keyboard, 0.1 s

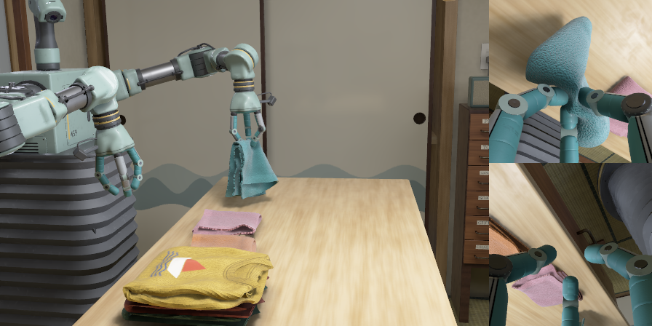R -284 320 1319, 16 98 11, -34 -5 94, 34, tips 0 -25 147, 22 13 147, -22 13 147. L 2 285 1684, 4 100 -4, 85 -6 -53, 7, tips 0 15 144, 11 -4 144, -6 -5 142. Base. Camera 1290, -1 20 98, 100 3 0

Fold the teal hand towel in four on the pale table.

L> d4 f3 w1 q4 x3 thumb 0 -2 0
